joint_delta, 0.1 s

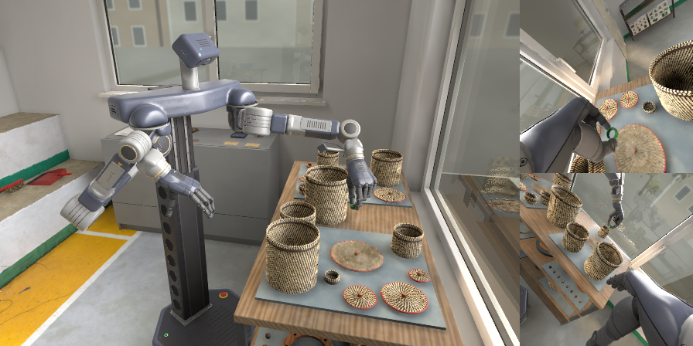R joints 83 63 -51 119 94 -98 -15, 360 -279 262, 2 3 -100, 71 70 3, 96, tips 15 -12 123, 21 106 124, 4 106 125, -13 107 122, -28 104 102. L joints -31 101 101 68 -66 -73 -78, 648 153 218, 3 -1 -100, -82 56 -3, 10, tips 15 -29 124, 15 -62 126, 7 -45 63, -10 -42 56, -22 -41 51. Torso joints 635. Base. Camera 1110 -789 752, -63 67 -39, 73 68 -1

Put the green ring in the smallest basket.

R499501501500501500501500 L475494507450498508519490t501485496i502514496m500500500r500500500l501500500 B500500500
